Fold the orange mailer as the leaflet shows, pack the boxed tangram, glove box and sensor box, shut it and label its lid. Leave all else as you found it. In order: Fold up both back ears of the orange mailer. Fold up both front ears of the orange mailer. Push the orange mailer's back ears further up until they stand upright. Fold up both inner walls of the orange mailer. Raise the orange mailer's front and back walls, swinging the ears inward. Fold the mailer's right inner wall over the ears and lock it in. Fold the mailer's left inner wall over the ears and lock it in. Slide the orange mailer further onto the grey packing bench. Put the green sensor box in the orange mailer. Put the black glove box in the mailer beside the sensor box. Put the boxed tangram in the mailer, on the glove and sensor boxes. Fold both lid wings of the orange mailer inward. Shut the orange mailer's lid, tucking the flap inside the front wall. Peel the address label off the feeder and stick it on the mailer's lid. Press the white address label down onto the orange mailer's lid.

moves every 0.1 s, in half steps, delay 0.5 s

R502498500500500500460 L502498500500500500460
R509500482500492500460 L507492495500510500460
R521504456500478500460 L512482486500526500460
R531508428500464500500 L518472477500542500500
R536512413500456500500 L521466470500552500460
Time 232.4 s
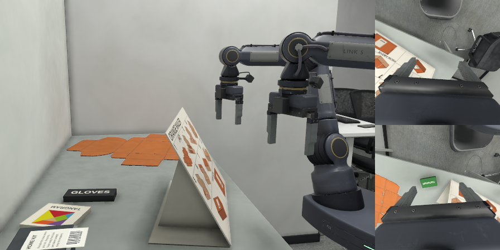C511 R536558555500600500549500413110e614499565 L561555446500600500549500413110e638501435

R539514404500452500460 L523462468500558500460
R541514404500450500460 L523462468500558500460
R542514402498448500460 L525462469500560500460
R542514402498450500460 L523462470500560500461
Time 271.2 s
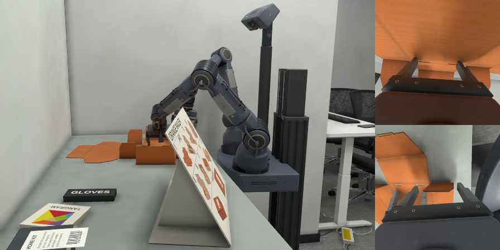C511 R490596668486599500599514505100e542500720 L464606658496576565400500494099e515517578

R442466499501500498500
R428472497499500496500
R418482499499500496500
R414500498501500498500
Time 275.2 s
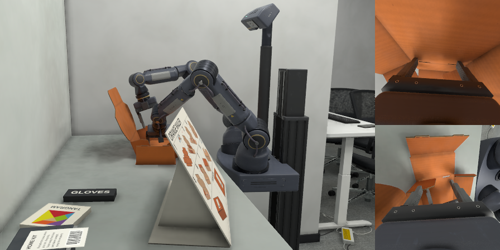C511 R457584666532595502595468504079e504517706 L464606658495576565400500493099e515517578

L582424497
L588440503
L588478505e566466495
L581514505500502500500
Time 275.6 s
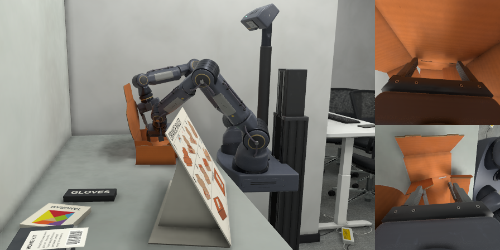C511 R459584667532595501594468505079e506516707 L467601657497576565400500495100e519514576

L551546503
L518562501
L490546499
L480516499
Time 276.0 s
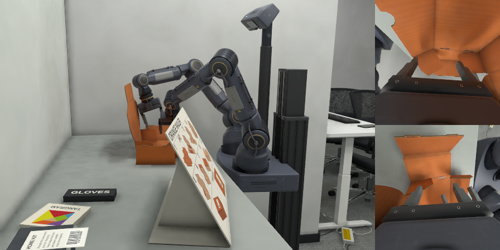C511 R460584667533595501594467505079e505516707 L484590657496576565400500494100e536504574

L471486499
L468468498
L459462497
R503514503501500498500 L455468498
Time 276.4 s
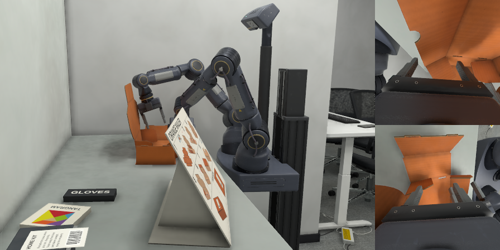C511 R460584667533595501594467505079e505515707 L490600657497576565400500495100e532506574

R506520502501500511500 L449474499
R508526500499500527500 L449480499
R512534501499500543500 L465490499
R513536499497500549500
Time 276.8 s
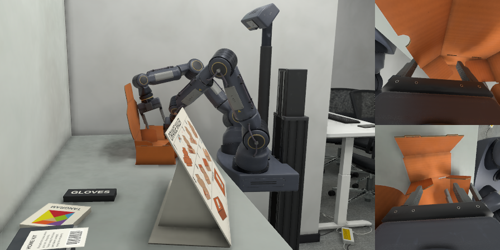C511 R460584667533595501594467505079e505515707 L484595656498576565400500496100e532506574

R513526499499500533500
hold
hold
hold
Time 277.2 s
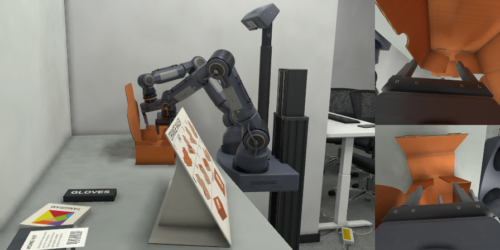C511 R460587667514599500599486505079e514510711 L475591656498576565400500496100e529507575

L505464483499492496460
R509522498500500500500 L508430461496482491460
R508524494 L509422434495466480460
R508526486 L506442417494452467500
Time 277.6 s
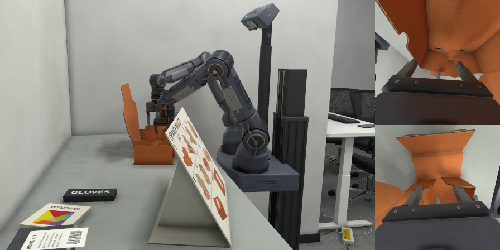C511 R461587667499600500600501505079e520506713 L474591656497576565400500496100e529507575

R508528479 L498460406496442460460
R508530477 L496474408494442459467
R509530484 L496480408494442459500
L496480408494442459500
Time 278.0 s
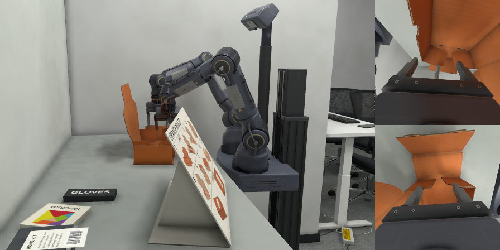C511 R461587667499600500600501505079e520506713 L475582651496577563401504487100e535505574

L497482410494442461500
L499482411494442461500
L498480408494440459500
L495480410496442462500
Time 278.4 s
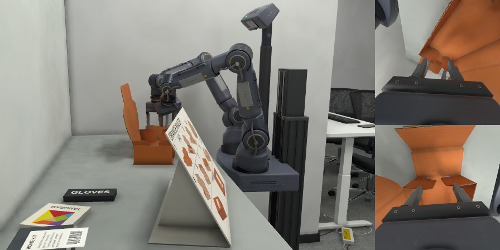C511 R461587663500600500600500506079e518507711 L475574630493582557422532445050e549501571

L494484397491444462500
L492486382488450466500
L484494367483468477500
L478506357480484489500
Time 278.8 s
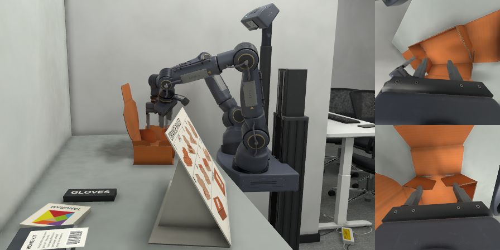C511 R461587662500600500600500505078e518507711 L474570611494585551462546419050e553500569

L477532370480496497500
L479560393484500500500
L486600444494502500500
L494624492502502501500
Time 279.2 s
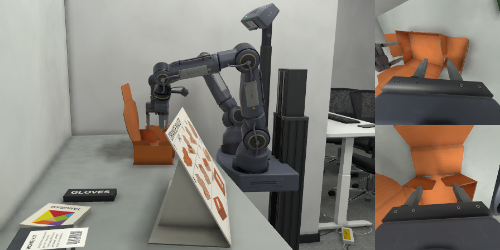C511 R461587662500600500600500505078e518507711 L472568587497590543502543410050e550501568

L499620518506500502500
L501590519506500502500
L501552511
L501518504
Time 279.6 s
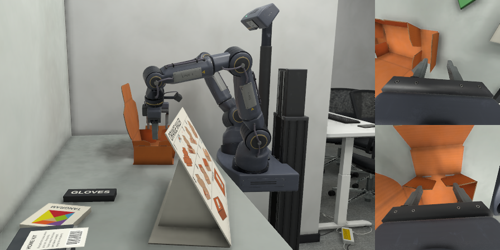C511 R461587662500600500600500505078e518507711 L467579565498594534505534406050e542505565

hold
hold
hold
hold
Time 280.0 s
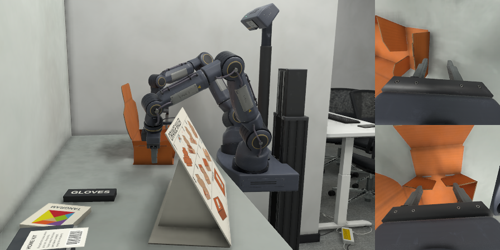C511 R461587662500600500600500505078e518507711 L467599568499593538505538408050e536508563

L499498502
L499498504
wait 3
L502510515502500501500
L500516529508500502500
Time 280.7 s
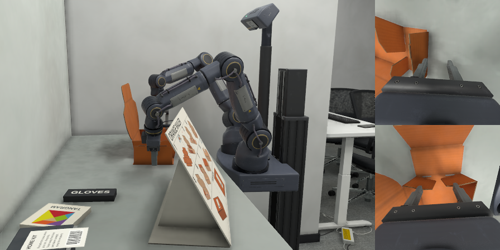C511 R461587662500600500600500505078e518507711 L467599568498593538505538408050e535508563

L499494541516500502500
L499464543522500502500
L499450551525500500500
R509530505501500502483 L498454562527500501500
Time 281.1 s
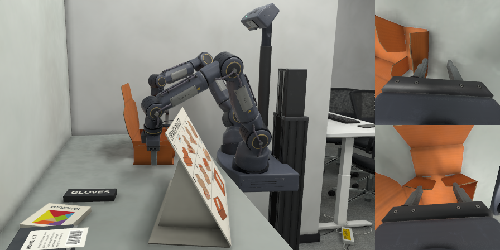C511 R461587662500600500600500505079e518507711 L467600569498592538505538408050e535509563

L498464570529500501500e500498506
R509532505 L499474574527500501500e498498506
R509534505 L499478581520500501500
R508530502 L498480578510500501497
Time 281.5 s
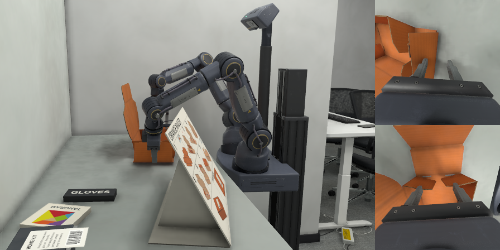C511 R461587662500600500600500505078e518507711 L467595578497586551504551414050e536508563

L497486565496500501500
L497496551479500501500
L500506539459500499494
L502514532443500495500
